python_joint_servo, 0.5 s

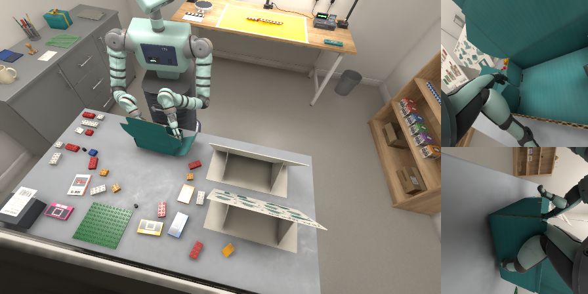R joints 25 14 -25 113 47 -77 -39, 500 -43 831, 68 -5 -73, 7 100 -1, 36, tips 12 14 104, 18 65 104, 4 60 104. L joints 34 9 -28 115 47 -153 122, 473 119 854, 2 1 -100, -86 -51 -2, 81, tips 13 32 88, 18 -110 89, 4 -111 91. Torso joints 220. Base. Camera 1166 348 1741, -57 3 -82, -5 100 7
right.servo_j([0.432, 0.249, -0.429, 1.976, 0.828, -1.347, -0.688])
right.gripper.move(0.036)
right.move_thumb(0.012, 0.014, 0.104)
right.move_index(0.018, 0.065, 0.104)
right.move_middle(0.004, 0.060, 0.104)
left.servo_j([0.591, 0.153, -0.492, 2.006, 0.822, -2.669, 2.123])
left.gripper.move(0.081)
left.move_thumb(0.013, 0.032, 0.088)
left.move_index(0.018, -0.110, 0.089)
left.move_middle(0.004, -0.111, 0.091)
torso.move(0.220)
base.move(0.000, 0.000, 0.000)

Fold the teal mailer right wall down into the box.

right.servo_j([0.429, 0.252, -0.428, 1.977, 0.832, -1.337, -0.695])
right.gripper.move(0.019)
right.move_thumb(0.016, 0.041, 0.097)
right.move_index(0.017, 0.047, 0.101)
right.move_middle(0.004, 0.054, 0.102)
left.servo_j([0.595, 0.108, -0.452, 2.020, 0.828, -2.727, 2.106])
left.move_thumb(0.013, 0.031, 0.088)
